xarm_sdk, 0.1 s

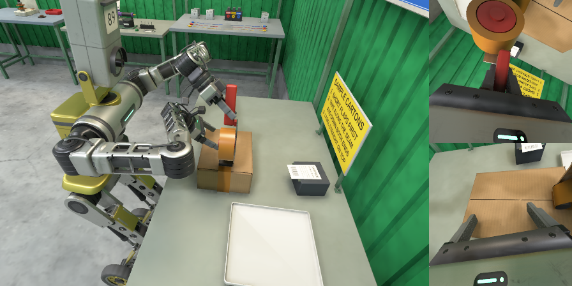R 406 97 146, 75 22 -63, 28 -96 0, 108. L 473 -4 330, 72 -16 -68, -3 97 -25, 22. Base. Camera 495 -676 753, -9 77 -63, 99 13 2
right.set_servo_cartesian([405.6, 97.2, 146.3, -179.8, -51.2, 16.2])
right.set_gripper_position(835)
left.set_servo_cartesian([472.6, -3.6, 329.9, -159.7, 43.6, -164.2])
left.set_gripper_position(169)
base.move(0.0, 0.0, 0.0)

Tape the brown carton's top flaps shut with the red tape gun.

right.set_servo_cartesian([385.6, 78.8, 137.9, -180.3, -50.1, 9.3])
left.set_servo_cartesian([472.2, 22.7, 324.4, -157.3, 42.6, -162.5])
left.set_gripper_position(9)
